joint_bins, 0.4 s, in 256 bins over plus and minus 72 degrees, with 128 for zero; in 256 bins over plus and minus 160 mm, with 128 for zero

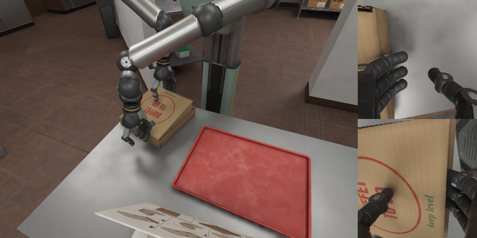R joints 103 12 -120 116 -62 -8 14, 438 -37 974, 15 0 -99, -99 5 -15, 71, tips 0 -44 145, 23 44 147, 0 45 146, -23 45 146. L joints 88 -9 -126 35 -62 23 -41, 689 29 934, 9 -1 -100, 99 -5 9, 29, tips 0 25 145, 23 -22 147, 0 -22 146, -23 -21 146. Torso joints 842. Base. Camera 1025 495 1526, -59 -45 -67, -58 81 -3

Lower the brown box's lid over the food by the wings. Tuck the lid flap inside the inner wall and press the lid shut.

125 129 128 123 130 133 123 114 128 128 128 128 127 128 128 128 129 128 126 128 128 128 128 128 128 128 128 64 128 128 128 128 127 128 128 127 128 128 126 128 128 128 128 128
